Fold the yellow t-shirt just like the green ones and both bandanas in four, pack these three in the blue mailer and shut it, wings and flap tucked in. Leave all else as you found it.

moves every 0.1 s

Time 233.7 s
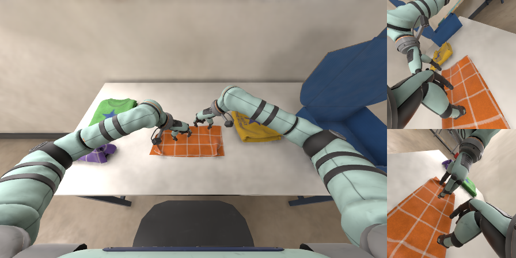C555 R514620342500600499402500521028t512511605i513567605m505537562e595581297 L491622329500600500406500467028t513489604i513433605m505464562e404586289 E500548

R470504515501490500500 L507507490500515499500
R471506512501491500500 L507509490500515500500
R474513509501493501500 L506513491500512500500
R478519506501495501500 L505516493500510500500
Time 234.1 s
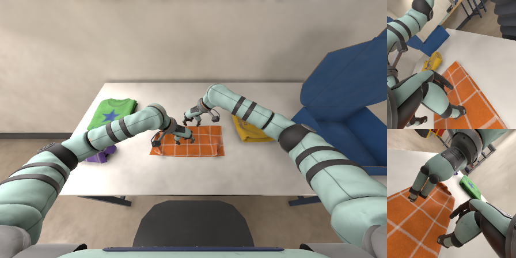C555 R500626349500600499400500506028t512511605i513567605m505537562e580582302 L494628324500600500401500489028t513489604i513433605m505464562e407588289 E500548

R483520503501497500500 L504516494500508500500
R488517501501498500500 L503512495500505500500
R494509500 L502506497500503500500
R498501499501500500500
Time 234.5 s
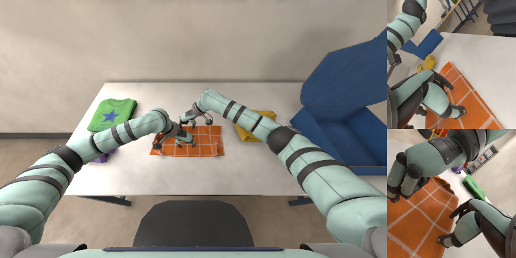C555 R495632350500600500400500504028t512511605i513567605m505537562e572585302 L495633323501600500400501497028t513489604i513433605m505464562e409591288 E500548

hold
hold
R501499499
hold
R502499499 L501498499
